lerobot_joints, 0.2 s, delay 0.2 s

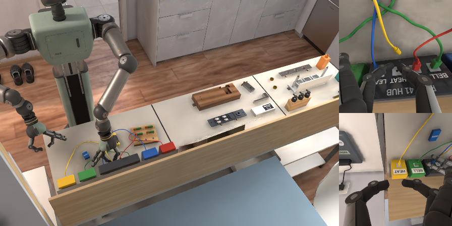R joints 101 62 -111 121 -49 -26 42, 590 -241 191, 58 16 -80, -18 98 6, 25, tips 0 -22 129, 23 102 129, 0 20 131, -23 102 130. L joints 93 8 -122 71 -52 -9 55, 694 63 64, 39 2 -92, 16 98 9, 5, tips 0 12 145, 23 -99 132, 0 -11 147, -23 -101 131. Torso joints 846. Base. Camera 1572 -81 1558, -56 30 -77, 39 92 7
{"right_j1.pos": 101.0, "right_j2.pos": 61.5, "right_j3.pos": -110.7, "right_j4.pos": 121.0, "right_j5.pos": -48.6, "right_j6.pos": -25.7, "right_j7.pos": 41.7, "right_grip.pos": 20, "right_thumb_x.pos": 0.0, "right_thumb_y.pos": -22.1, "right_thumb_z.pos": 128.7, "right_index_x.pos": 23.0, "right_index_y.pos": 102.1, "right_index_z.pos": 129.1, "right_middle_x.pos": 0.0, "right_middle_y.pos": 20.4, "right_middle_z.pos": 130.5, "right_ring_x.pos": -23.0, "right_ring_y.pos": 102.2, "right_ring_z.pos": 129.6, "left_j1.pos": 92.8, "left_j2.pos": 8.3, "left_j3.pos": -121.7, "left_j4.pos": 70.6, "left_j5.pos": -52.2, "left_j6.pos": -9.0, "left_j7.pos": 54.9, "left_grip.pos": 4, "left_thumb_x.pos": 0.0, "left_thumb_y.pos": 12.5, "left_thumb_z.pos": 144.6, "left_index_x.pos": 23.0, "left_index_y.pos": -99.2, "left_index_z.pos": 132.1, "left_middle_x.pos": 0.0, "left_middle_y.pos": -10.7, "left_middle_z.pos": 146.8, "left_ring_x.pos": -23.0, "left_ring_y.pos": -100.7, "left_ring_z.pos": 131.0, "t1.pos": 846.1, "forward.pos": 0.0, "left.pos": 0.0, "turn_left.pos": 0.0}

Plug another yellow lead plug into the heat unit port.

{"right_j1.pos": 100.9, "right_j2.pos": 61.6, "right_j3.pos": -110.7, "right_j4.pos": 120.9, "right_j5.pos": -48.5, "right_j6.pos": -25.7, "right_j7.pos": 41.7, "right_grip.pos": 19, "right_thumb_x.pos": 0.0, "right_thumb_y.pos": -22.0, "right_thumb_z.pos": 128.7, "right_index_x.pos": 23.0, "right_index_y.pos": 101.6, "right_index_z.pos": 129.7, "right_middle_x.pos": 0.0, "right_middle_y.pos": 20.6, "right_middle_z.pos": 130.7, "right_ring_x.pos": -23.0, "right_ring_y.pos": 101.9, "right_ring_z.pos": 130.0, "left_j1.pos": 90.4, "left_j2.pos": 11.3, "left_j3.pos": -117.2, "left_j4.pos": 71.1, "left_j5.pos": -54.1, "left_j6.pos": -8.5, "left_j7.pos": 64.2, "left_grip.pos": 18, "left_thumb_x.pos": 0.0, "left_thumb_y.pos": 21.2, "left_thumb_z.pos": 144.7, "left_index_x.pos": 23.0, "left_index_y.pos": -102.5, "left_index_z.pos": 128.9, "left_middle_x.pos": 0.0, "left_middle_y.pos": -19.4, "left_middle_z.pos": 146.6, "left_ring_x.pos": -23.0, "left_ring_y.pos": -103.1, "left_ring_z.pos": 129.4, "t1.pos": 846.0, "forward.pos": 0.1, "left.pos": 0.0, "turn_left.pos": 0.0}
